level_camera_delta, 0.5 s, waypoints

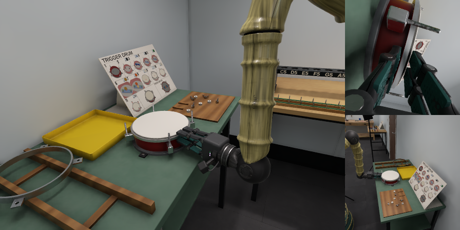R 21 368 592, -72 -2 69, 2 -100 -1, 18. Base. Camera 417, -3 44 90, 100 6 0

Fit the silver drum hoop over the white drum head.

R513464487500500498500 B500500500
